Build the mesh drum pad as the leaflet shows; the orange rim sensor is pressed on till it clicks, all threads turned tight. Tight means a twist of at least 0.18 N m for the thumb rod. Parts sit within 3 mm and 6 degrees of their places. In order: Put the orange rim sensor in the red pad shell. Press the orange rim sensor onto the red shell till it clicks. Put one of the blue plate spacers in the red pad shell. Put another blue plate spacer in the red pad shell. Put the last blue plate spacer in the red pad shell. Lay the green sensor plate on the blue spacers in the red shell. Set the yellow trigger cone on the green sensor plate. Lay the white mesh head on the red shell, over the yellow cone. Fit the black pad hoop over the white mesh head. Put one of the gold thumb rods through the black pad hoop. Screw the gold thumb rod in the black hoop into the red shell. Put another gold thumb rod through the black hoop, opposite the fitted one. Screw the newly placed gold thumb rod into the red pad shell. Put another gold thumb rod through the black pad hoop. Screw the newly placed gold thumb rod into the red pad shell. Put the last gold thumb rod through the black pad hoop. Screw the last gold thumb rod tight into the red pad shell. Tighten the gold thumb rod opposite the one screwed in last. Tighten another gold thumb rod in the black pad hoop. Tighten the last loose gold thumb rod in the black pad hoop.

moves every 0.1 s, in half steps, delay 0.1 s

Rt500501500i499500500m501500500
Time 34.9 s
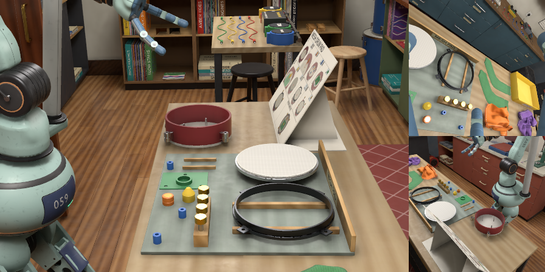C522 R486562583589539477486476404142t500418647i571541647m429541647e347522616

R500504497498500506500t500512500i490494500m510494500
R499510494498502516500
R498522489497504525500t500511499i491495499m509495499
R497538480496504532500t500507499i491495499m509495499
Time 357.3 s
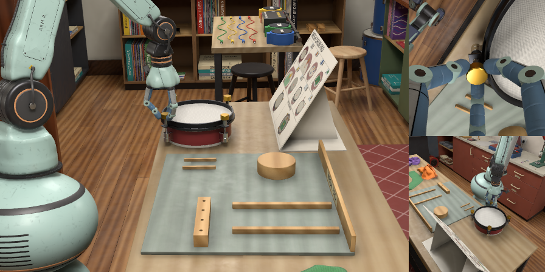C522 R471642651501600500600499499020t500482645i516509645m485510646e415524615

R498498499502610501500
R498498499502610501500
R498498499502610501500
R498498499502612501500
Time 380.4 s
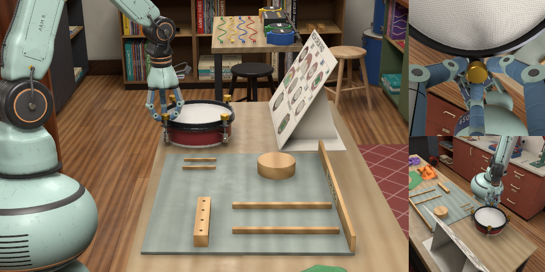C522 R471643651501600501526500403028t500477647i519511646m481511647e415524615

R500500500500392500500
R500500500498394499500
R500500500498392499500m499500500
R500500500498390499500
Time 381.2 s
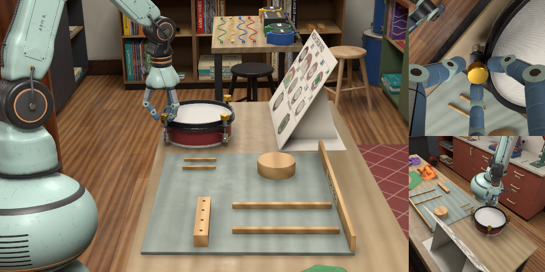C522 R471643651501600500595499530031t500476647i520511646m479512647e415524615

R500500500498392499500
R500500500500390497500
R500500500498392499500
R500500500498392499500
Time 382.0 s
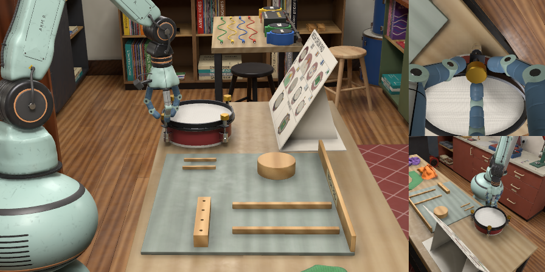C522 R471643651500600500464500593031t500476647i520511646m479512647e415524615

R500500500500394500500
R500500500500392497500
R500500500500390497500
R500500500498390499500
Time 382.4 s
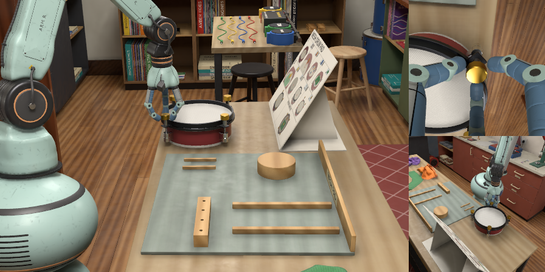C522 R471643651500600501408500540031t500476647i520511646m479512647e415524615

R500500500498398499500
R500500500500436500500
hold
hold
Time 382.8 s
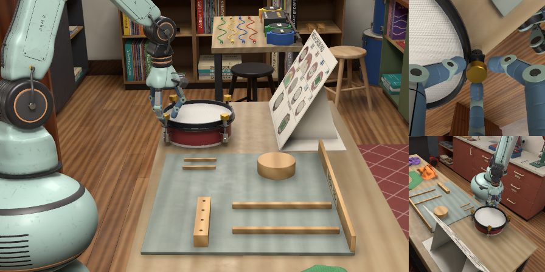C522 R471643651500600501404500473031t500476647i520511646m479512647e415524615

hold
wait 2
R500502500
hold
hold
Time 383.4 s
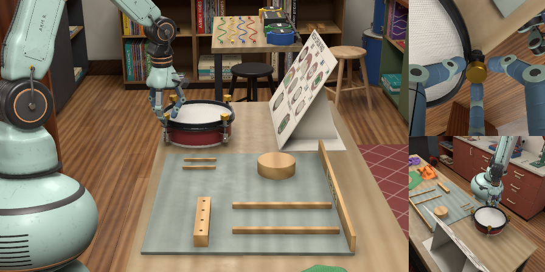C522 R471643651500600501404500472031t500476647i520511646m479512647e416524615

hold
R500502500500502500500t500505500i496498501m505498500
R500502500500512500500
R500502500500550500500t500505500i496498500m505497500
R500500500500588500500t500502499i497498498m503498498
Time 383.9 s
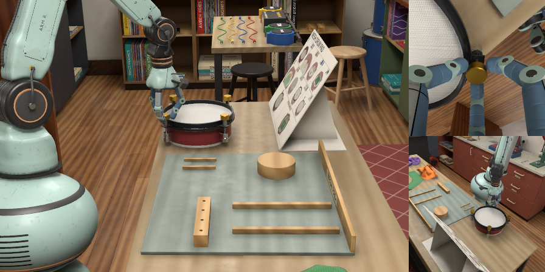C522 R471643651500600501402500480024t500480647i518510647m483510647e416524615

R500500500502608501500t500509496i489494494m510493494
R500500500502612501500t500515492i482490489m518489489
R500500500502612501500t500517491i479489487m520488487
R500498500500610503500t500517491i479489487m520488487
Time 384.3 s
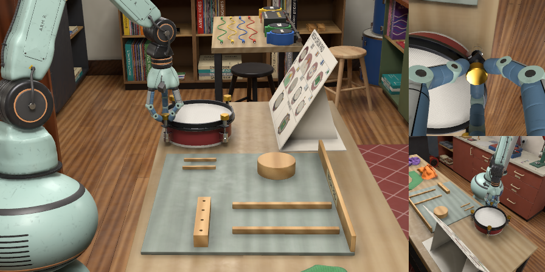C522 R471643651501600501417500556020t500482646i516509645m485509645e416524615

R498498499500610503500
R498498499502612501500
R498498499502608501500m520487487
R498498499500610503500
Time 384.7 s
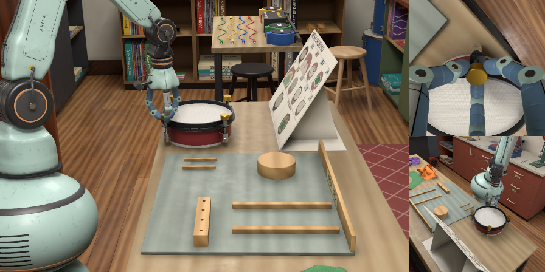C522 R471644651501600501485499599019t500482645i515509645m485509645e416524615

R500498500500610503500
R500498500502610501500
R498498499500612500500
R498498499502610501500
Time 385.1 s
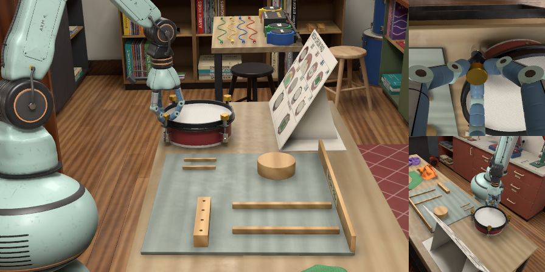C522 R471644651500600501562499578019t500482645i516509645m485509645e416524615

R500498500502610501500
R500498500502610501500
R499498502502610501500
R500498500502606501500
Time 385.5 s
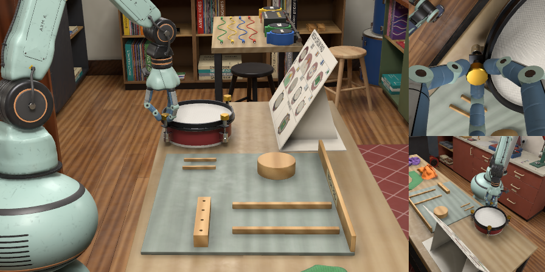C522 R471644651501600501600499507019t500482645i516509645m485509645e416524615

R500498500502588501500
R500498500502570501500
R500496500502558501500t500514493i482490490m517489490
R500496500500554500500t500511495i486493493m513491493
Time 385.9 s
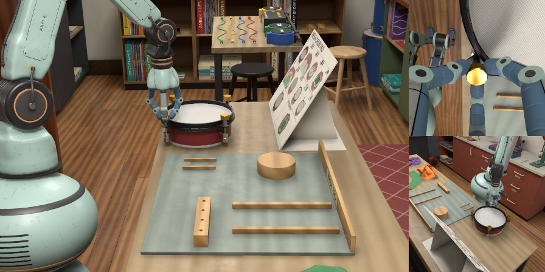C522 R471644651500600501586500448019t500482645i516509645m485509645e416524615

R500498500500554500500
R499498502500554500500
R500498500502554501500m513490492
R500498500502554501500
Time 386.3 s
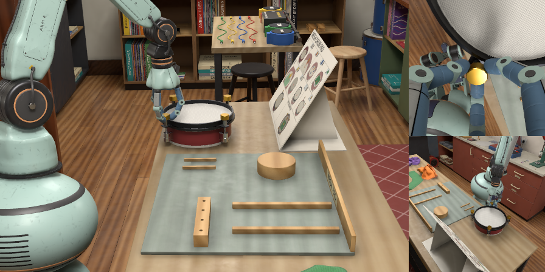C522 R471644651500600500558500419020t500482646i516509646m485509646e416524615

R500498500500554500500
R500498500500554500500
R500498500500554500500
R500498500500554500500
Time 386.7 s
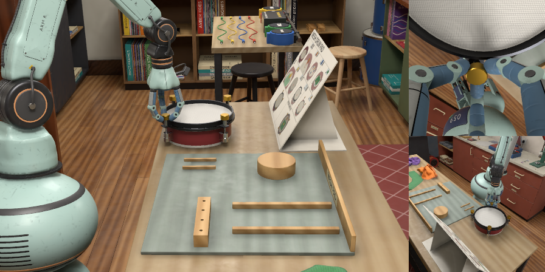C522 R471644651500600501521501402020t500482646i516509646m485509645e416524615

R500498500500554500500
R500498500502554501500
R500498500502554501500
R500498500500554500500
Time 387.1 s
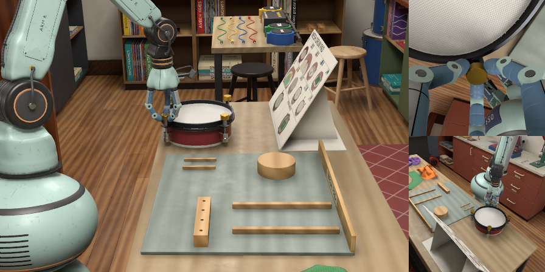C522 R471644651500600501481501402020t500482646i516509646m485509645e416524615

R500498500500554500500
R500498500500554500500
R500498500500554500500
R500498500500552500500
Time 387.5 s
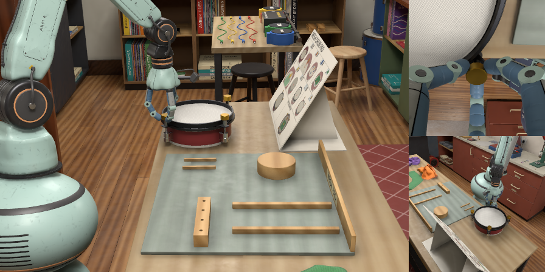C522 R471644651500600501444500417020t500482646i516509646m485509645e416524615

R500498500500532500500
hold
hold
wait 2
R500496500
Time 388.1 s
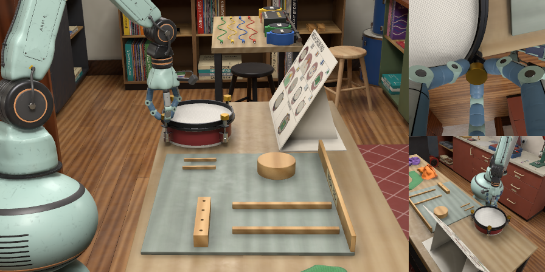C522 R471644651500600500429500430020t500482646i516509646m485509646e416524615

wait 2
R500496500501498498500t500509496i490494495m510493495
R500496500501490498500t500503499i496498499m504498499
R500496500500456500500t500499500i501500500m499501500
R500496500500420500500t500497500i503501500m497502500
R500498500498404499500i503501499
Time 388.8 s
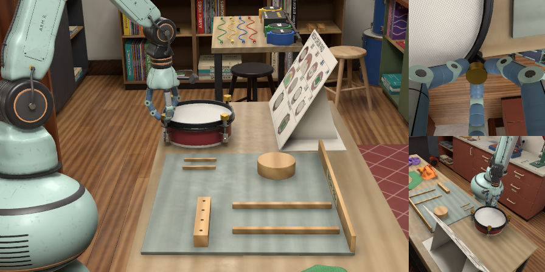C522 R471643651500600501440501420022t500481646i516510646m484509646e416524615

R498500499498402499500t500498500
R500500500498402499500
R500500500500402500500t500498500i501501500m499501500
R500500500500402500500i501501501m498501500
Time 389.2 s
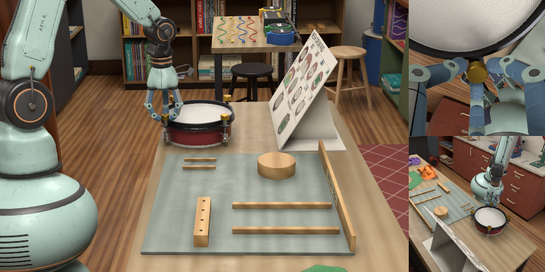C522 R471643651500600500507500400027t500478646i519511646m481511646e416524615

R500500500498402499500i501501501
R500500500500402497500i501501501
R500500500501402498500
R500500500500400500500
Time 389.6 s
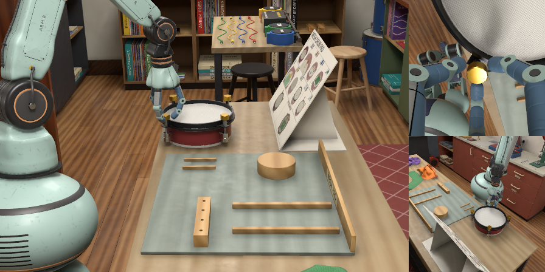C522 R471643651501600501572500431030t500477646i520512646m480512646e415524615

R500500500498400499500
R500500500498402499500
R500500500498402499500
R500500500498402499500m500500501
